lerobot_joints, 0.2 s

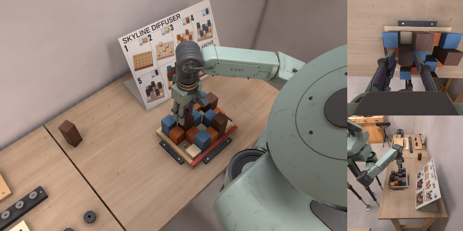R joints 79 107 -61 127 -58 101 -129, 543 -51 1002, 0 1 -100, 9 -100 0, 47. Torso joints 619. Base. Camera 134 318 1749, 46 -36 -81, -62 -79 0
{"j1.pos": 78.6, "j2.pos": 107.2, "j3.pos": -60.7, "j4.pos": 127.2, "j5.pos": -58.1, "j6.pos": 100.8, "j7.pos": -128.9, "grip.pos": 39, "t1.pos": 618.7, "forward.pos": 0.0, "left.pos": 0.0, "turn_left.pos": 0.0}

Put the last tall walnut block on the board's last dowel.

{"j1.pos": 71.6, "j2.pos": 110.0, "j3.pos": -60.4, "j4.pos": 121.9, "j5.pos": -56.7, "j6.pos": 102.3, "j7.pos": -132.1, "grip.pos": 51, "t1.pos": 618.7, "forward.pos": 0.0, "left.pos": 0.0, "turn_left.pos": 0.0}
